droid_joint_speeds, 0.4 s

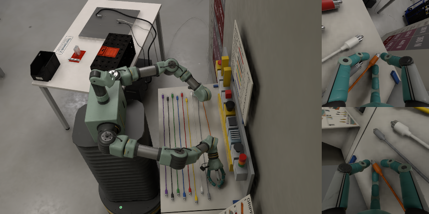R joints 80 17 -116 63 98 -117 -3, 606 -319 821, 9 -74 -66, -9 66 -75, 29, tips 0 -22 147, 20 11 146, -20 11 146. L joints 83 24 -120 66 104 -115 1, 573 388 822, -4 74 -67, -3 67 74, 30, tips 0 22 146, 20 -13 146, -20 -11 146. Torso joints 363. Base. Camera 447 -1100 2553, -7 62 -78, 99 -2 -11

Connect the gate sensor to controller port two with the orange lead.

[-0.01, -0.04, 0.01, -0.10, 0.07, -0.04, 0.03, 0.81, 0.000, -0.001, -0.001, -0.002, 0.000, 0.000, 0.001, 0.000, 0.000, -0.01, -0.02, 0.01, -0.05, 0.04, -0.01, 0.00, 0.80, 0.000, 0.006, 0.002, 0.008, -0.004, 0.006, -0.011, -0.006, 0.006, 0.000, 0.000, 0.000, 0.000]
